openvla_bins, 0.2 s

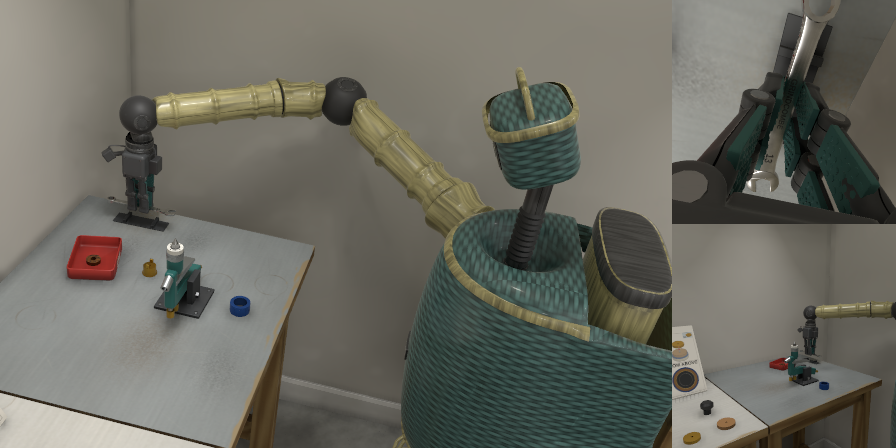R -471 -52 1777, -13 83 54, 19 -51 84, 13. Camera 1033, 13 -83 -54

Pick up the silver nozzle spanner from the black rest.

136 122 97 127 133 130 0
